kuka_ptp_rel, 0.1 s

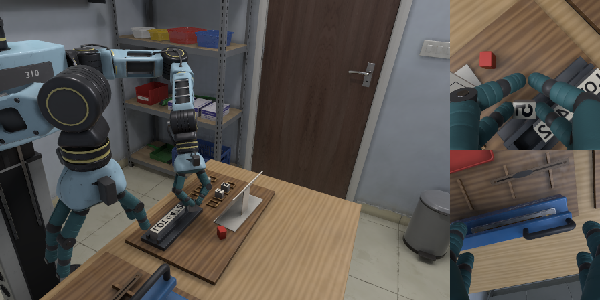R joints 93 23 -73 59 -97 107 137, 590 -171 282, 0 0 -100, 21 98 0, 112, tips 19 -66 131, 19 66 131, -19 66 131, -19 -66 131. L joints 93 58 -111 110 -104 44 -72, 523 174 107, 37 -31 -87, -64 -77 0, 1, tips 19 11 128, 19 -7 127, -19 -19 131, -19 18 131. Torso joints 712. Base. Camera 915 -396 623, -42 78 -46, 87 49 5

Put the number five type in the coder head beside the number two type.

R: PTP_REL {A1 -0.05, A2 0.01, A3 -0.02, A4 0.02, A5 -0.01, A6 -0.05, A7 0.01}
L: PTP_REL {A1 -0.56, A2 0.77, A3 0.54, A4 -1.84, A5 7.76, A6 2.62, A7 -15.43}
